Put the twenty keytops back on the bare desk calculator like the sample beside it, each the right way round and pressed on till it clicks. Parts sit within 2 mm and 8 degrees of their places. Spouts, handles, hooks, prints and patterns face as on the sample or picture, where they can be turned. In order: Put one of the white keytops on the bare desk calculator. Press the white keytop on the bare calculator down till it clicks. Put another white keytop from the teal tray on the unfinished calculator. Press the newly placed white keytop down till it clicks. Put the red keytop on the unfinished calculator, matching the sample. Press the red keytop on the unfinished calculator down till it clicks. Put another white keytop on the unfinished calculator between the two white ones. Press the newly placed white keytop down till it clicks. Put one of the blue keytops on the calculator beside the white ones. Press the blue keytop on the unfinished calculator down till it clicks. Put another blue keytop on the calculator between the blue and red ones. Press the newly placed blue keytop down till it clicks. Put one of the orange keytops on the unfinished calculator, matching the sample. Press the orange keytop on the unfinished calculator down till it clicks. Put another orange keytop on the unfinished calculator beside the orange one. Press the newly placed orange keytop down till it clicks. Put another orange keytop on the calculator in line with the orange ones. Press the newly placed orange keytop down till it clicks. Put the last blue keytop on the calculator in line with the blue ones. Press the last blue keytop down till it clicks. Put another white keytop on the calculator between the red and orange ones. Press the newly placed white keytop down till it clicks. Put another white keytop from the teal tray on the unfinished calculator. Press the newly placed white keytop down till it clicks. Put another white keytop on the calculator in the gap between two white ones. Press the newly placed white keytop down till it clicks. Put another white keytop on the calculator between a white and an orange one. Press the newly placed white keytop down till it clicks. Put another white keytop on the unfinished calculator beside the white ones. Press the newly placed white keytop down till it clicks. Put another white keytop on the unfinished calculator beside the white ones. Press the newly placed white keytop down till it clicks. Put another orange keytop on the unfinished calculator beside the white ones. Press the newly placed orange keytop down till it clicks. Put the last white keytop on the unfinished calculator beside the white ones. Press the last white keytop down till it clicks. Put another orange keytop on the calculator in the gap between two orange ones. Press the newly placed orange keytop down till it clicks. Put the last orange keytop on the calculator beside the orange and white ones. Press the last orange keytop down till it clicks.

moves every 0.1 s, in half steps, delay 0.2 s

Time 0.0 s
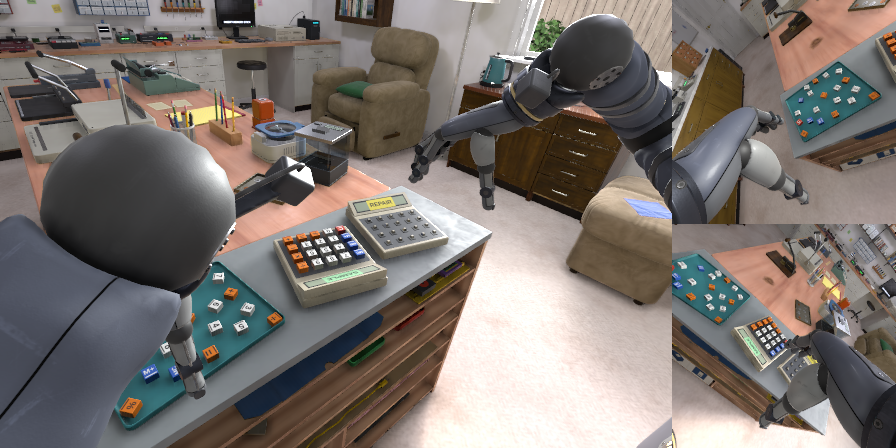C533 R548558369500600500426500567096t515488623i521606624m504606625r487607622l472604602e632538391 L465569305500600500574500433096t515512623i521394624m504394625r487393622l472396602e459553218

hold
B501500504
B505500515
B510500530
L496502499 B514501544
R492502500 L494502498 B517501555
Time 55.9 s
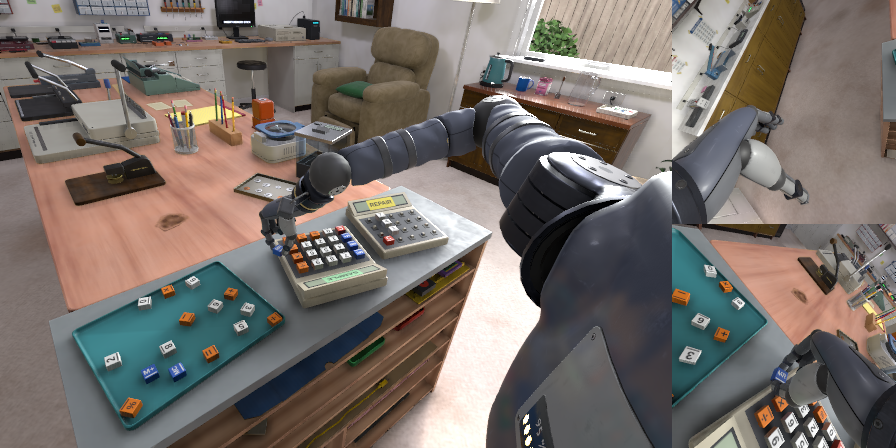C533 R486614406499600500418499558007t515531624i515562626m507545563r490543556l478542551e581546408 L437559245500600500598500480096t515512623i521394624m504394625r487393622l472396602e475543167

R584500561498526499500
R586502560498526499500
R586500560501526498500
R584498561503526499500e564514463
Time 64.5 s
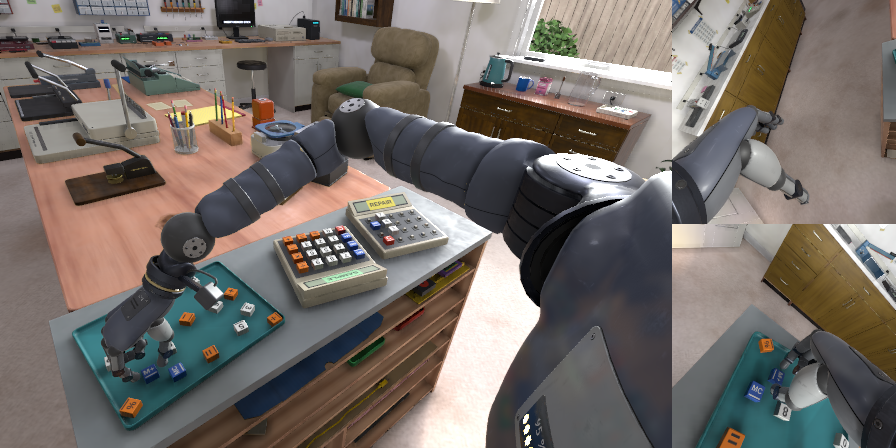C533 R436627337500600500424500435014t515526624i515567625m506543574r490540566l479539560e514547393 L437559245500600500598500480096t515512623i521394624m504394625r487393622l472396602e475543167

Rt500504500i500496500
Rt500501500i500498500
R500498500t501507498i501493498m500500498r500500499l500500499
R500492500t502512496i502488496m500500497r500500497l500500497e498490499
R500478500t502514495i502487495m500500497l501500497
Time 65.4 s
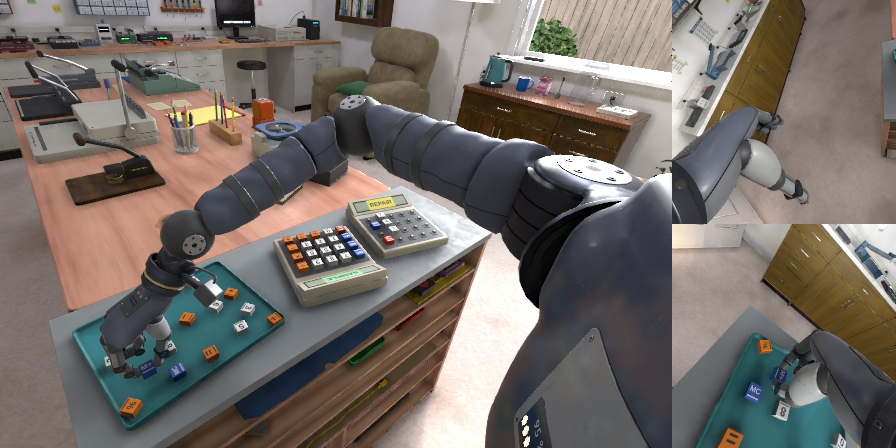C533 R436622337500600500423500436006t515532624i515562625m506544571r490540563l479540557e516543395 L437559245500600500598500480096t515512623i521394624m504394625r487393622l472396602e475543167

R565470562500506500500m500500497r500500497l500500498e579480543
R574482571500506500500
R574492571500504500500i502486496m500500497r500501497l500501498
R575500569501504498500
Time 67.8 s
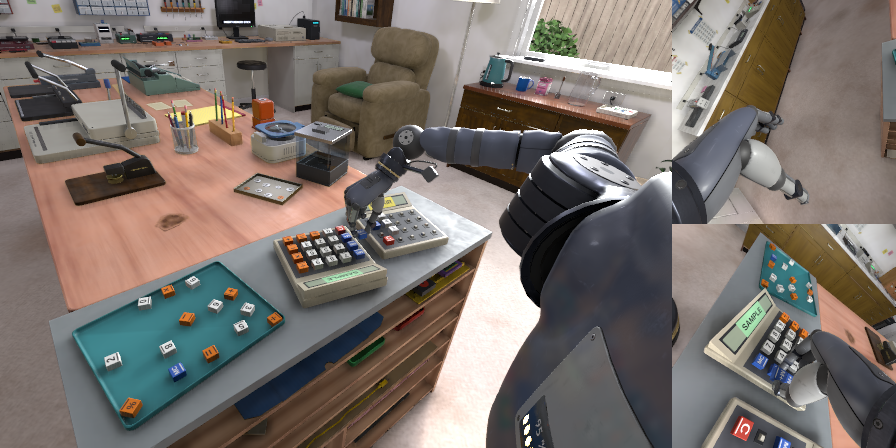C533 R528614424500600500409500458007t515532624i515562625m507545563r490543556l478542551e613554393 L437559245500600500598500480096t515512623i521394624m504394625r487393622l472396602e475543167

R531500528500504500500
R515498513
hold
R500500500501500498500
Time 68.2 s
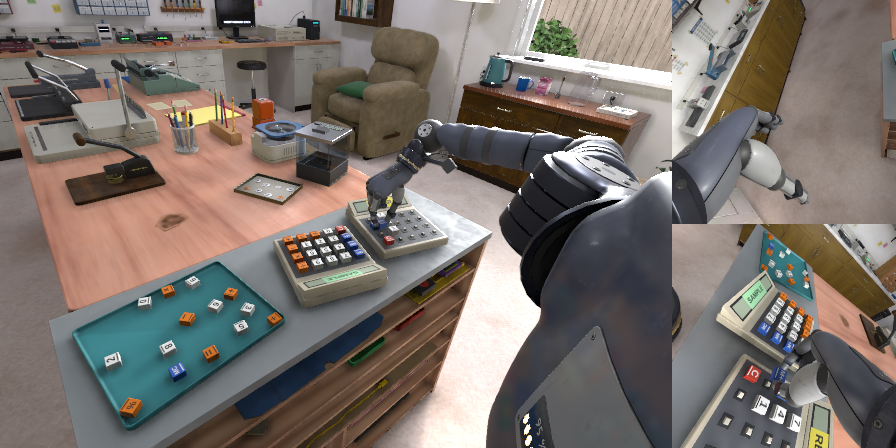C533 R538614433499600500408499461007t515532624i515562625m507545563r490543556l478542551e614555391 L437559245500600500598500480096t515512623i521394624m504394625r487393622l472396602e475543167

hold
R498502499501500498500
R498512499503502490500
R496524499508502481500
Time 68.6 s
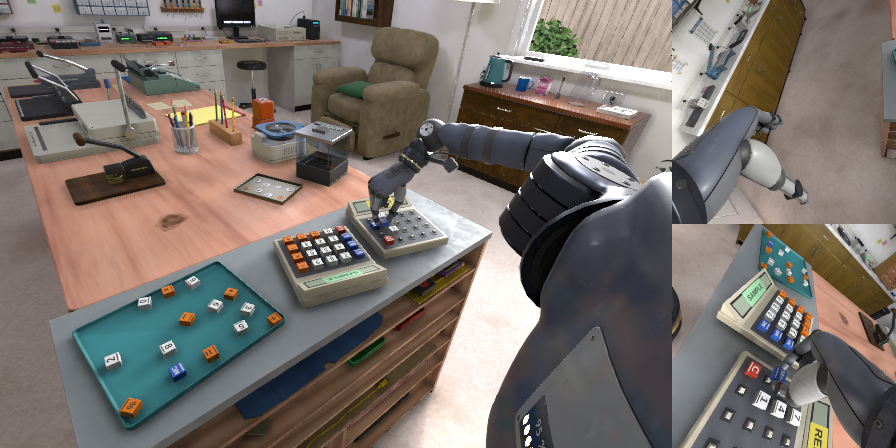C533 R538614433500600500408500461007t515532624i515562625m507545563r490543556l478542551e614555392 L437559245500600500598500480096t515512623i521394624m504394625r487393622l472396602e475543167

R494526498508502480500
R494520498507502483500
R496514499505500489500
R500512500t501510497i501490497
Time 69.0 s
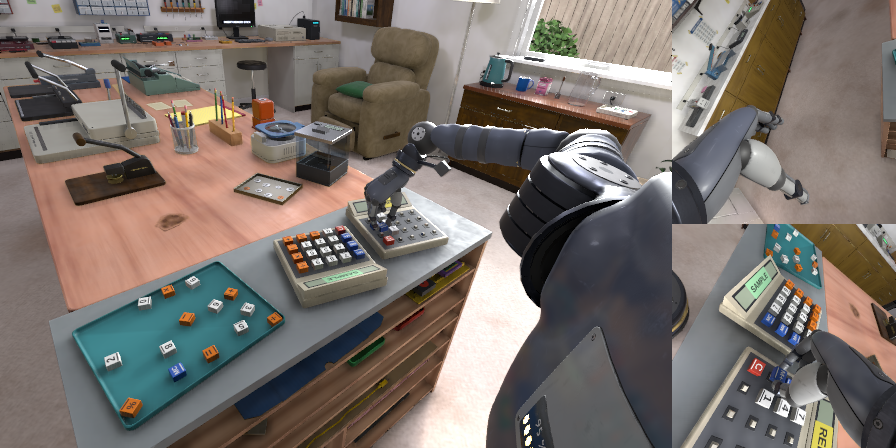C533 R537618433512599505408513463007t515532624i515562625m507545563r490543556l478542551e611552394 L437559245500600500598500480096t515512623i521394624m504394625r487393622l472396602e475543167

R500508500500500500500t500503499i500496499
R498504499t500499500i500501500
Rt500498500i500502500
R500498500499500502500t500497500i500503500
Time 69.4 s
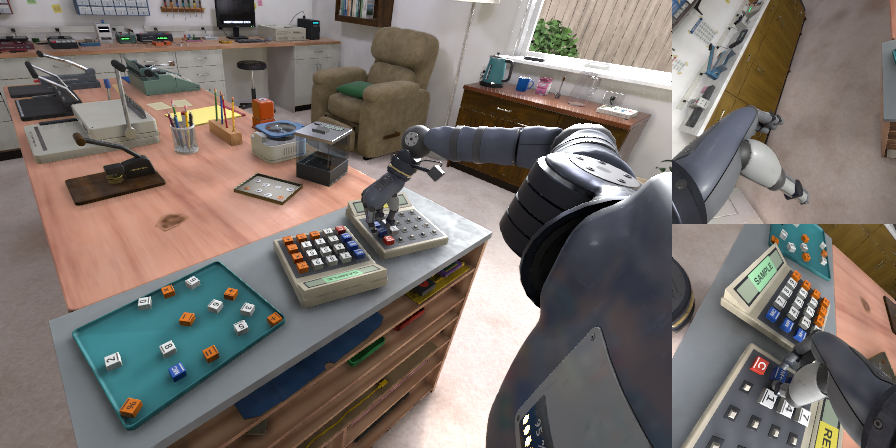C533 R537621433515599506409517463008t514531624i515563625m507545563r490543556l478542551e610551395 L437559245500600500598500480096t515512623i521394624m504394625r487393622l472396602e475543167

R502490501497500510500t500497500i500503500
R504482501492500519500m500500501
R496482501490500524500m500500502r500499502l500499501
R486486498490500524500t501496500i500503500m500499505r500498504l500499503
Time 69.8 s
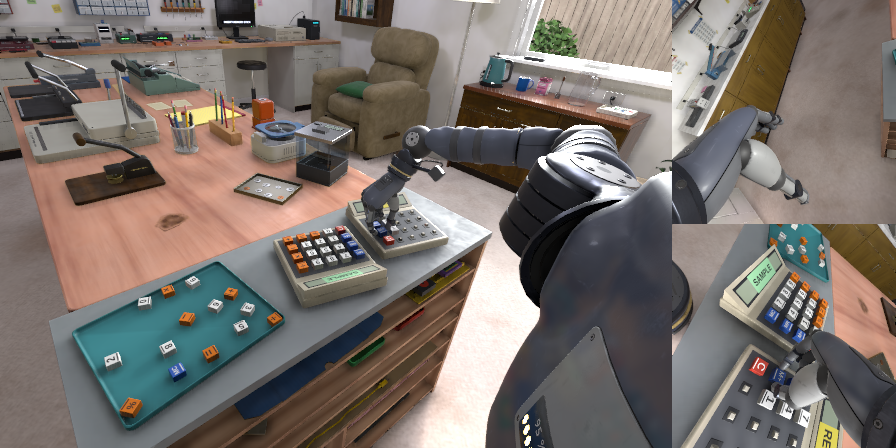C533 R537619433511599505408512462013t514528624i515566625m507545563r490543556l478542551e612553393 L437559245500600500598500480096t515512623i521394624m504394625r487393622l472396602e475543167

R477490493491500522500t501488500i500511500m500499504r500497505l501498506
R474492490492500519500m500497505r500499506l500500504
R478494491494500513500m500500506l500500502
R483500493496500507500r500501503l500500502
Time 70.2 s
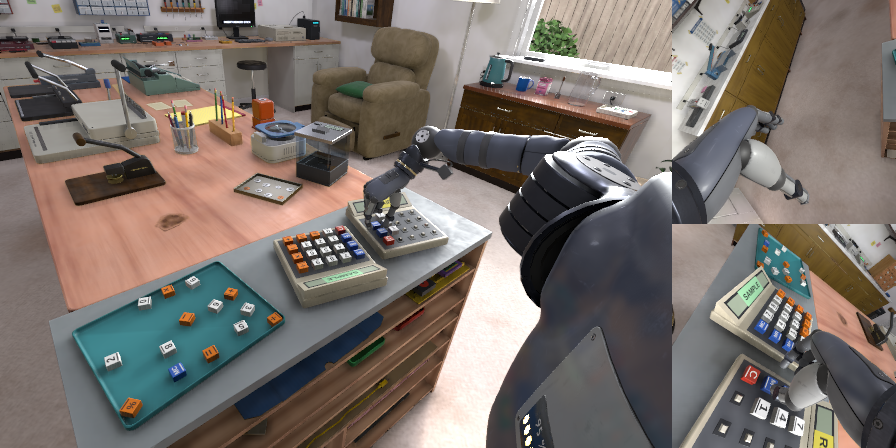C533 R532616432492600497408492462026t515519624i515575626m507543568r490540561l478540555e613557392 L437559245500600500598500480096t515512623i521394624m504394625r487393622l472396602e475543167

R491510495m500501504r500500502
R498522499r500500502
R500528500l500500502
R502536501r500499501
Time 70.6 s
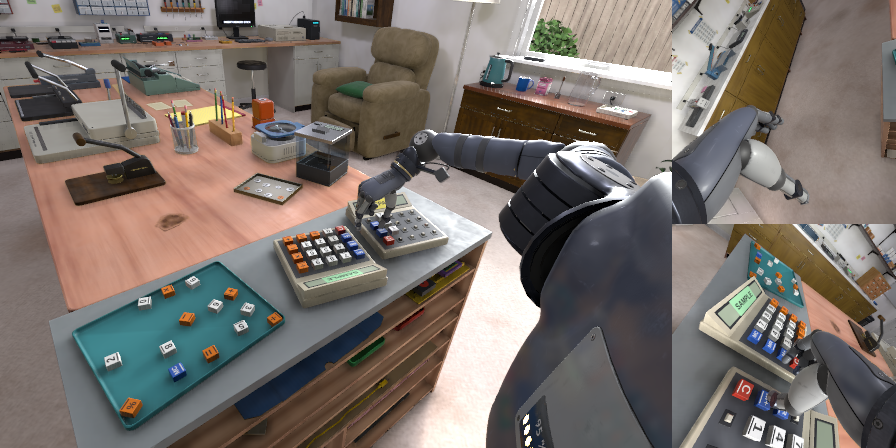C533 R530617431489599496408488463030t516515624i515578626m507543574r490541565l478540557e612558393 L437559245500600500598500480096t515512623i521394624m504394625r487393622l472396602e475543167

R502540501t499500501r500499501
Rt499500501
R503526503l501499501
R503510503497500501500t500503501i500495500
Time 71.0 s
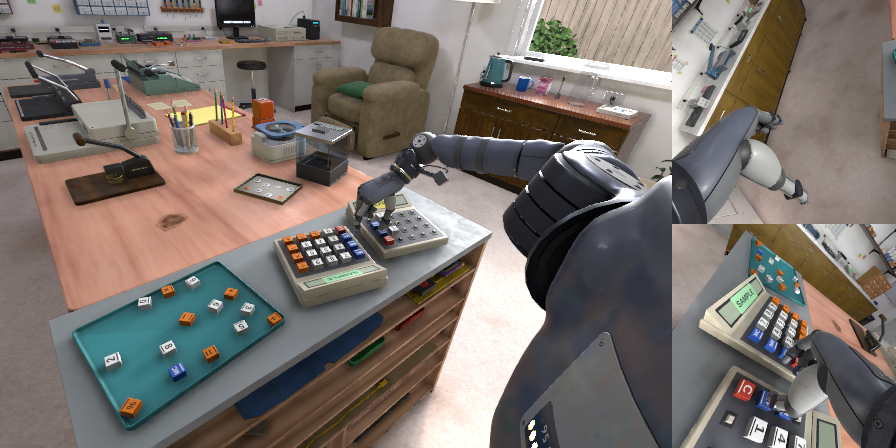C533 R530618431490599497408490463031t515515623i515578626m507543574r490540566l478540559e611557393 L437559244500600501598500480096t515512623i521394624m504394625r487393622l472396602e475543167

R501494503502500492500t500511501i500489500
R496480499507500483500t500503500i500496499e496480507
R485474489506506487500t500509499i501491498m500500497r500501498l500500498e496486505
R472480477501512496500t501514497i502486497r500500497
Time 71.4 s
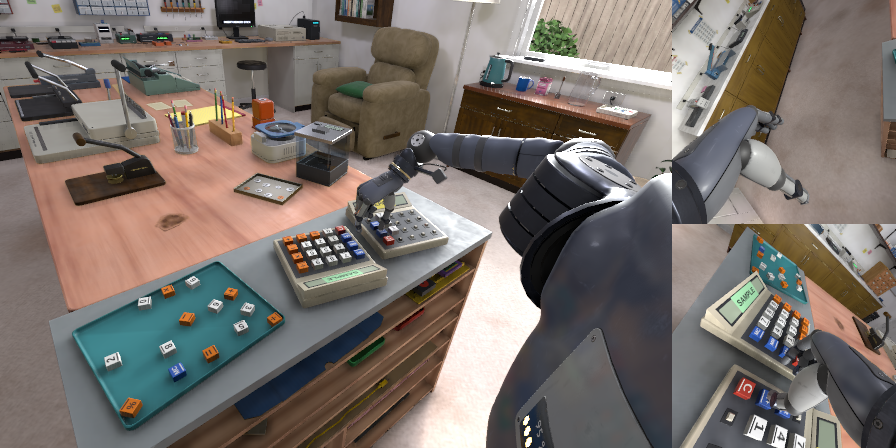C533 R530617431496600498407496462021t515521624i515571626m507543574r490540566l479539560e611555394 L437559245500600500598500480096t515512623i521394624m504394625r487393622l472396602e475543167

R449492463500516500500t500503500i500497500m500500501r500500501l500500501
R425498452500518500500t500497501i499504501r500500502l500500501
R411500441500520500500t499500501i499501501m500500501r500500501
R410500439500520500500t499499501i499502501m499500501r500501500
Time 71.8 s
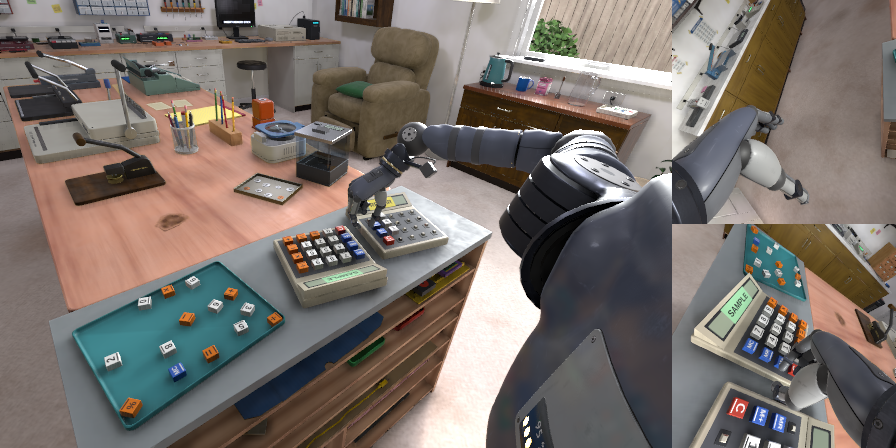C533 R519614424501600500404501473012t515527624i516565624m507543574r490540566l479539559e609552396 L437559245500600500598500480096t515512623i521394624m504394625r487393622l472396602e475543167

R412498439499520502500t500504499i500496499m500500499r500500499
R413500442499520502500t500499500i500502500m500500501r500500501
R413500442499520502500
R412500439500522500500
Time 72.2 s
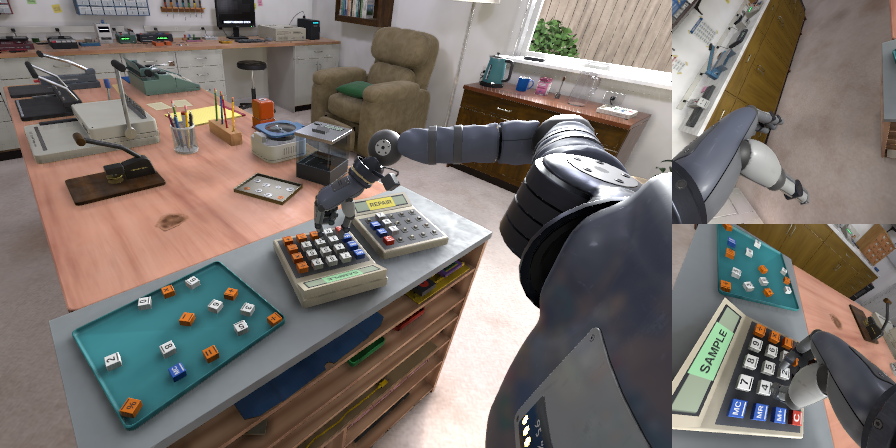C533 R502614412500600500401500486011t515528624i515565625m506543574r490540566l479539559e599547402 L437559245500600500598500480096t515512623i521394624m504394625r487393622l472396602e475543167

R412500439500522500500
R412500439499522502500
R413502442499522502500
R413506442500522500500
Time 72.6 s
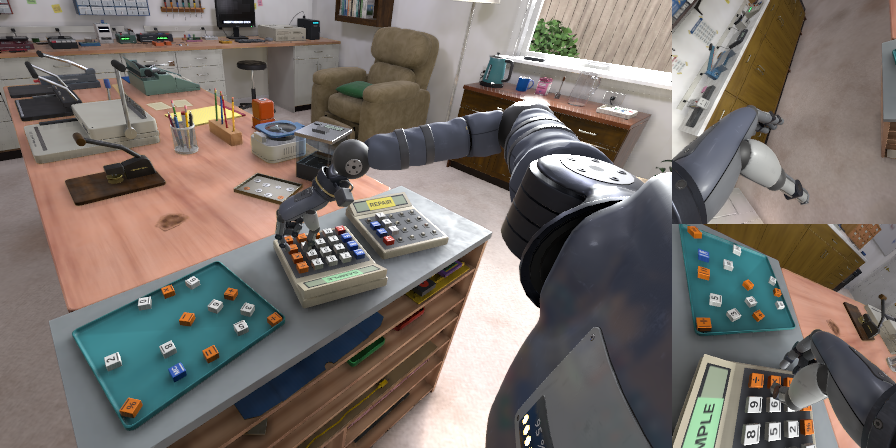C533 R483614400501600500400501501013t515527624i516567625m507543575r490540567l479539559e581545408 L437559245500600500598500480096t515512623i521394624m504394625r487393622l472396602e475543167

R411510441500522500500e386494509
R415514444502520501500e387494501
R438516458501518503500e411496496
R462516474499514502500
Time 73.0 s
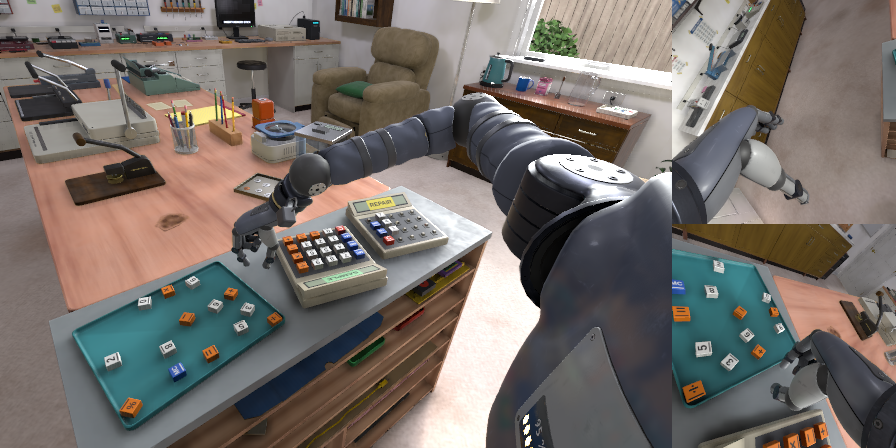C533 R464616387501600500401501516013t515527624i516567625m507543575r490540567l479539559e557544410 L437559245500600500598500480096t515512623i521394624m504394625r487393622l472396602e475543167

R483508488499508502500
hold
hold
hold
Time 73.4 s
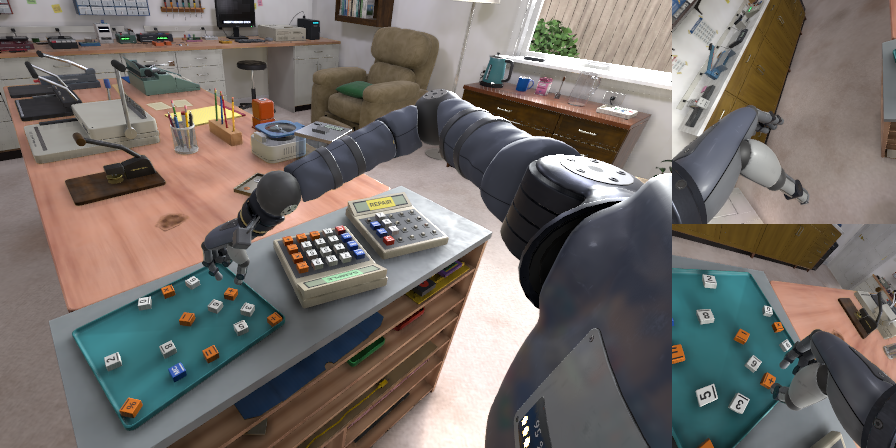C533 R456619382500600500403500524013t515527624i516567625m507543575r490540567l479539559e550544409 L437559245500600500598500480096t515512623i521394624m504394625r487393622l472396602e475543167

R502512501
R502526501
R502534501501500498500
R502534501
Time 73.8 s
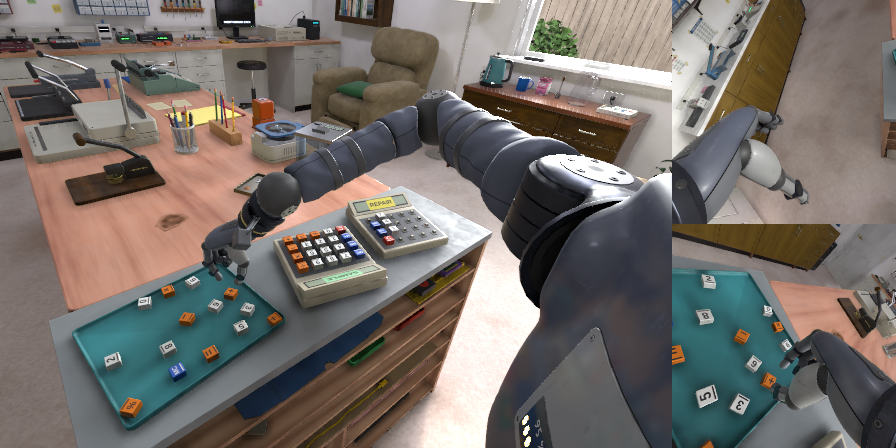C533 R457621382500600500403500524013t515527624i516567625m507543575r490540567l479539559e549545409 L437559245500600500598500480096t515512623i521394624m504394625r487393622l472396602e475543167

R500528500
R500520500t500504500i499498500
R500510500i499497500
R500504500t500504500
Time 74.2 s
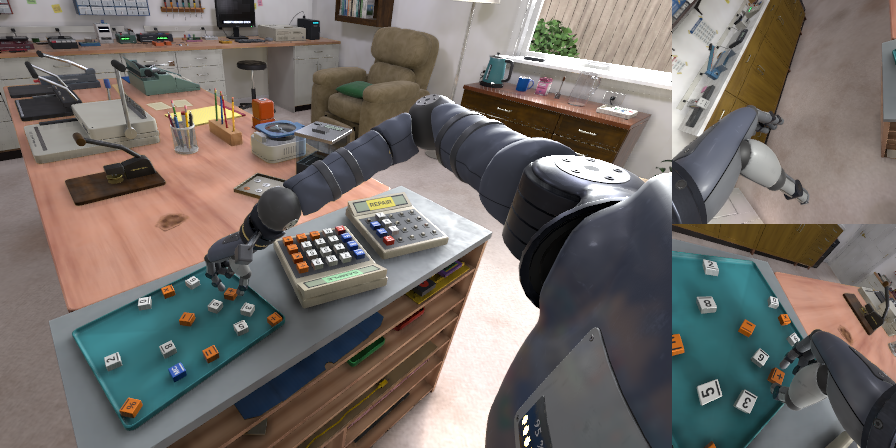C533 R457627382500600500403500524013t515527624i516567625m507543575r490540567l479539559e548547408 L437559245500600500598500480096t515512623i521394624m504394625r487393622l472396602e475543167

Rt500504500i500497500
Ri500496500
R500496500t500501500i500499500r500500499
R500492500t501506498i501494498m500500498r500500498l500500499
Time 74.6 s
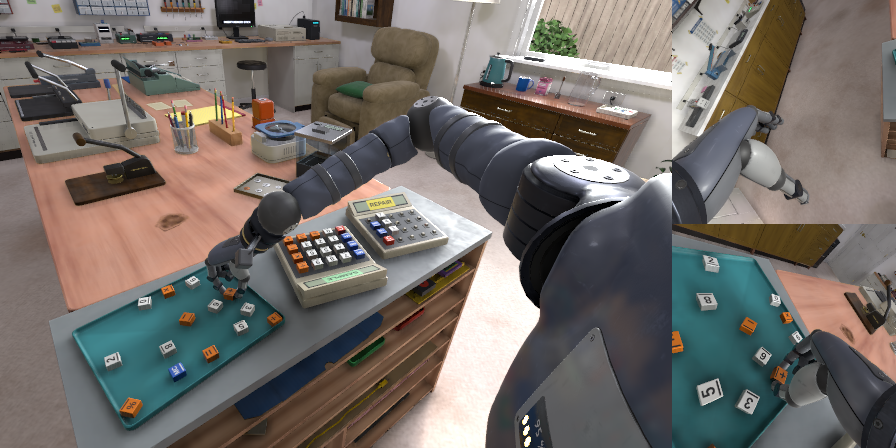C533 R457628382500600500403500524008t515531624i515564625m507543575r490540567l479539559e547547408 L437559245500600500598500480096t515512623i521394624m504394625r487393622l472396602e475543167

R500480500500496500500t501512496i502489496m500500497r500500497l501500497
R504466501500494500500t501513496i502487496m500500497r500500497
R515454507500490500500t501513496m500500497r500500497
R529450513500488500500m500500497r500500497l501500498
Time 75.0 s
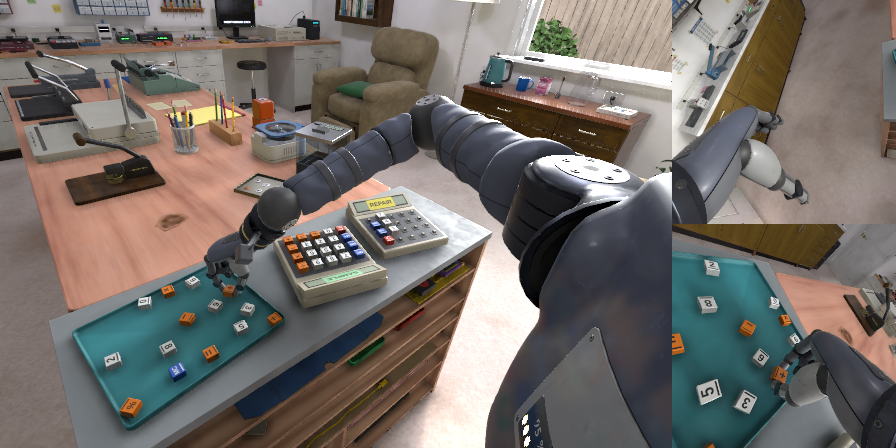C533 R457624382500600500402500522006t515532624i515563625m507543572r490540564l479539557e549546409 L437559245500600500598500480096t515512623i521394624m504394625r487393622l472396602e475543167

R556458528498488499500m500500497r500500497l500500498
R580470539498486499500m500500497r500500497l500500498
R591482545500486500500m500500497r500500497l500500498
R591494545500488500500
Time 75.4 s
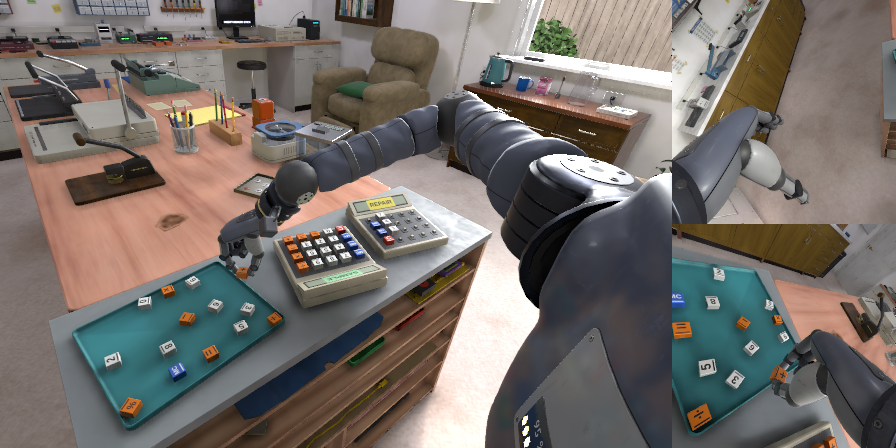C533 R468615388500600500401500513006t515533624i515563625m507544569r491540560l479539555e566545410 L436559245500600500598500480096t515512623i521394624m504394625r487393622l472396602e475543167

R591500545500488500500m500500497r500501498l500501498
R591502545500486500500e603512471
R591500545501486498500m500500497r499501498e598512467
R591500545498486499500e589512463
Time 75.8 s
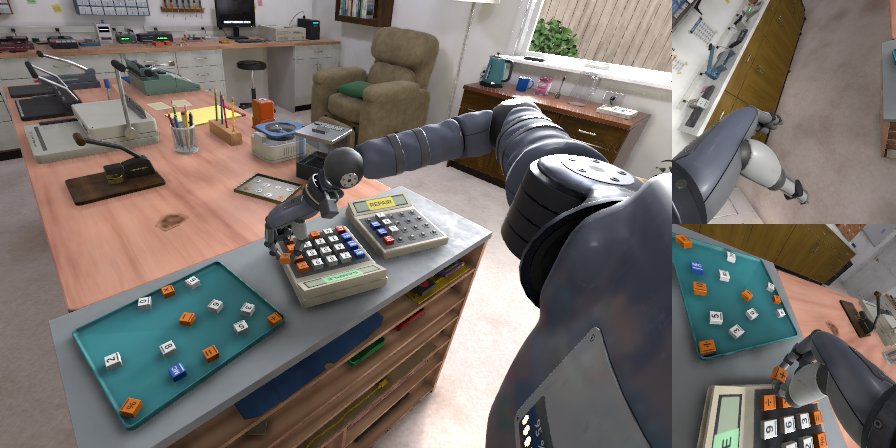C533 R488614397500600500400500503006t515533624i515563625m507544565r491541558l479540552e590546405 L437559245500600500598500480096t515512623i521394624m504394625r487393622l472396602e475543167

R593500545500486500500m500501498r499501499l500501499e582510458
R591500545501486498500e576512457
R591500545501486498500
R591500545500486500500r500502499l500501499
